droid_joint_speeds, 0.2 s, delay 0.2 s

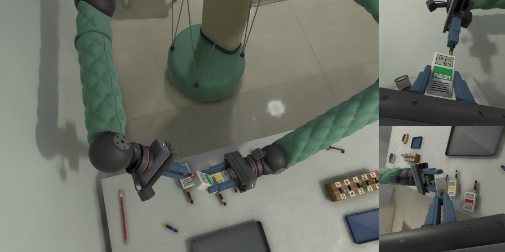R joints 72 -17 -60 49 92 -83 163, 777 479 244, -38 59 -72, 87 -6 -50, 7. L joints 24 84 -51 105 -119 -33 -12, 742 544 187, 85 -51 14, -40 -80 -44, 44. Torso joints 648. Camera 845 559 923, -25 -21 -95, -65 76 0

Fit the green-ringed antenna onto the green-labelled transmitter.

[0.00, 0.00, 0.00, 0.00, 0.00, -0.01, 0.00, 0.80, 0.00, 0.00, 0.00, 0.00, 0.00, 0.00, 0.00, 0.69, 0.000]
